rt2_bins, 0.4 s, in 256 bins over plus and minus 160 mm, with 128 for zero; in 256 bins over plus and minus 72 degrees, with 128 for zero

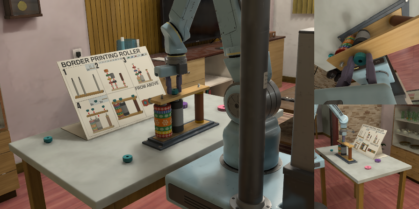R 398 -68 174, 0 0 -100, -24 -97 0, 27. Base. Camera -436 779 489, 71 -64 -30, -68 -73 -5

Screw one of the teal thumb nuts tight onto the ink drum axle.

0 133 127 128 128 128 173 105 128 128 128
